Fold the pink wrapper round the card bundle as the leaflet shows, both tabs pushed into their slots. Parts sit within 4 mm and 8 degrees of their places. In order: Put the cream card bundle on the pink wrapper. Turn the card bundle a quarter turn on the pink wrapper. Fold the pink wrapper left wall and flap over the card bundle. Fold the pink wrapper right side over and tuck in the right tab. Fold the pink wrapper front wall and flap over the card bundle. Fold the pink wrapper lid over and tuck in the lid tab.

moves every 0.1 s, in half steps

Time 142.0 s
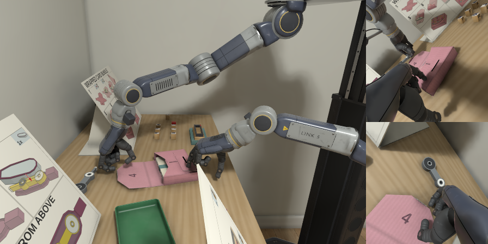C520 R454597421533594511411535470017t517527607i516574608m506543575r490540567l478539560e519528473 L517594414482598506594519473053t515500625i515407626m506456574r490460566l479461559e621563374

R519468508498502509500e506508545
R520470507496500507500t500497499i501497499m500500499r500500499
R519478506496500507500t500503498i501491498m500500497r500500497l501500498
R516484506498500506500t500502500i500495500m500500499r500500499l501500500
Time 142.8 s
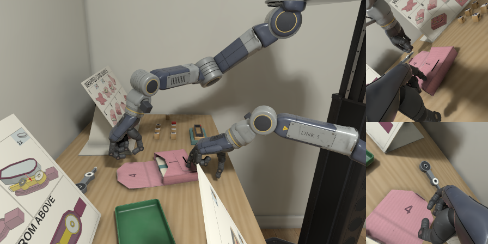C520 R460590423523597508408525469010t517529606i518565608m506543574r490540566l479539560e523533487 L517594414482598505594519473054t515500625i515407626m506456574r490460566l479461559e621563374

R504496501t501503500i501495500
R504498501t500503500i500495500
R503498500t500503500i500495500
Rt500503500i501495500
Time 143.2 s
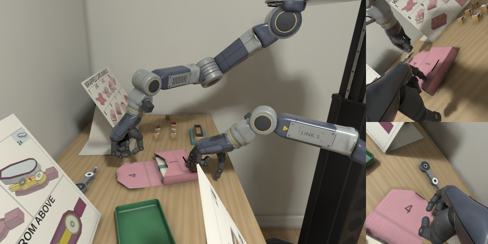C520 R460589424523597508408524469004t518532607i518559608m506543574r490540566l479539560e524533488 L517594414482598505594519473054t515500625i515407626m506456574r490460566l479461559e621563374

Rt500503500i501495500
Rt500503500i501495500
Rt500503500i500495500
Rt500503500i500496500
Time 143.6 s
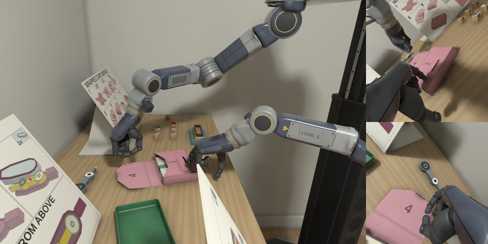C520 R460589423523597508408524469000t518535607i519554608m506543574r490540566l479539560e524533487 L517594414482598505594519473054t515500625i515407626m506456574r490460566l479461559e621563374

Rt500503500
Rt500503500
Rt500504500
Rt500505500
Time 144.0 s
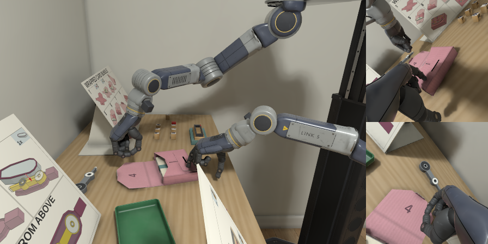C520 R460589423523597508408524469000t518539607i519552608m506543574r490540566l479539560e524533487 L517594414482598505594519473054t515500625i515407626m506456574r490460566l479461559e621563374

Rt500503498i501496498
R504500501500498500500t501506496i502493496m500500498r500500499l500500499 Li500499500
R521500510499492502500t500500498i500498497m500500499 Li500499499
R541498520499486502500t500493499i499508499r499500500
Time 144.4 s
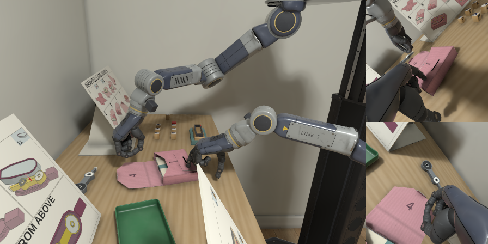C520 R463589425522597508409524465000t518540606i520551607m506543573r490540565l479539559e525534489 L517594414482598506594519473054t515500625i515406625m506456574r490460566l479461559e621563374

R562498529499478502500t499487500i497516500m500500501r500500501l500500501e539524552
R577498537497472503500t500489501i498515501r500500501l500500501e553528561
R582498539497470503500t500491503e564532560
R584498538497470503500t500496500e568530553 Li500500501
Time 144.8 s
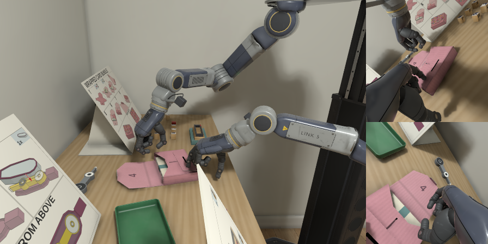C520 R479589433517598511418520447013t517527607i518567608m506543574r490540566l478539560e537541502 L517594414482598505594519473054t515500625i515406624m506456574r490460566l479461559e621563374

R584500538499470502500e572526549
R582502539499468502500t500500499e574520545
R580506539499468502500e577516542
R577512537499472502500e575510538
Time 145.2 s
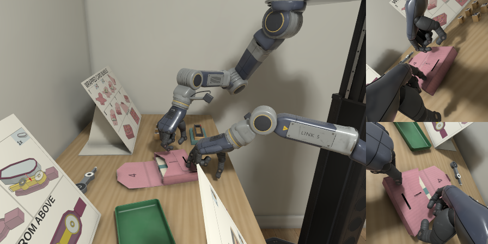C520 R497590442512599512432517429014t517526606i518567608m506543574r490540566l478539560e555546512 L517594414482598505594519473054t515500625i515406625m506456574r490460566l479461559e621563374

R562516529500478500500 Li500501500
R543518521501484498500
R522520511
R507520504
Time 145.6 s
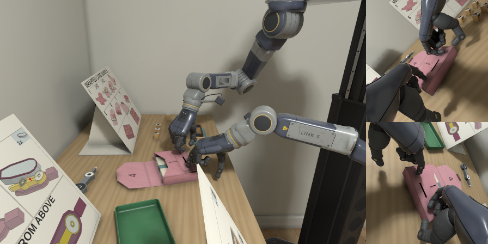C520 R505594445511599514439517423014t517527606i518567608m506543574r490540566l478539560e565547517 L517594414482598505594519473054t515500625i515406625m506456574r490460566l479461559e621563374

R502516501
R500510500 L504506498
R502506501 L506498500
Ri499501501 L506488500
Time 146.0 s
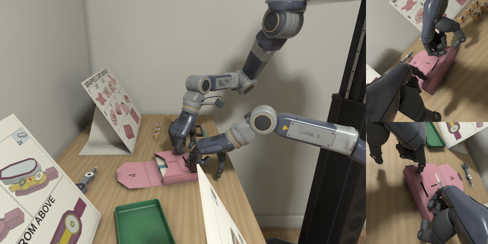C520 R504595445511599513439517423013t517527606i518566607m506543574r490540566l478539560e565547517 L517594414483598505595518473054t515500625i515406625m506456574r490460566l479461559e621563374

L510488495498504499500
Ri499502502 L513496490500508500500
L512508492
R502502501 L505512497500502500500
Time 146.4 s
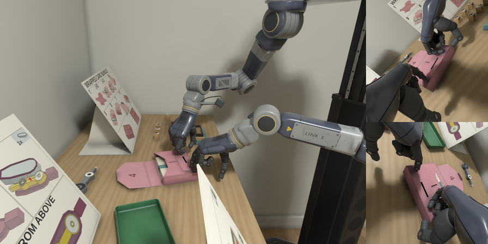C520 R504595445511599513439517423013t517527606i517567607m506543574r490540566l478539560e565547517 L519594413483598506593518469053t515500625i515407625m506456574r490460566l479461559e623563374

R497490500i499503502 L500510500
R491478495501504498500t500496500i499507502 L498508499
R472474484501516498500i499505500 Li500499500
R450476473501524498500i500502499
